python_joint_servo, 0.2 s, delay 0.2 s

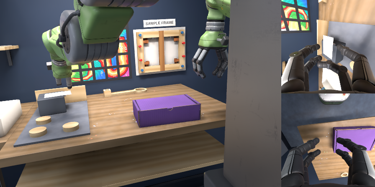R joints -5 -25 77 58 53 -134 -34, 484 -149 172, 8 7 -99, 0 100 7, 44, tips 19 -30 147, 18 30 147, -18 30 147, -18 -30 146. L joints 21 -5 53 47 25 -54 0, 685 397 157, 75 15 -64, -63 -12 -77, 44, tips 19 30 147, 18 -30 146, -18 -25 146, -18 -19 121. Torso joints 811. Base. Camera -235 226 320, 95 -16 -26, -18 -98 -6
right.servo_j([-0.080, -0.430, 1.339, 1.021, 0.933, -2.342, -0.600])
right.gripper.move(0.044)
right.move_thumb(0.019, -0.030, 0.147)
right.move_index(0.018, 0.030, 0.147)
right.move_middle(-0.018, 0.030, 0.147)
right.move_ring(-0.018, -0.030, 0.146)
left.servo_j([0.372, -0.081, 0.931, 0.819, 0.436, -0.943, 0.007])
left.gripper.move(0.044)
left.move_thumb(0.019, 0.030, 0.147)
left.move_index(0.018, -0.030, 0.146)
left.move_middle(-0.018, -0.025, 0.146)
left.move_ring(-0.018, -0.019, 0.121)
torso.move(0.811)
base.move(0.000, 0.000, 0.000)

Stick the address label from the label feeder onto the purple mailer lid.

right.servo_j([-0.079, -0.409, 1.327, 1.006, 0.930, -2.337, -0.604])
left.servo_j([0.368, -0.061, 0.919, 0.804, 0.432, -0.936, 0.007])
left.move_ring(-0.018, -0.022, 0.115)
base.move(-0.001, 0.000, 0.000)
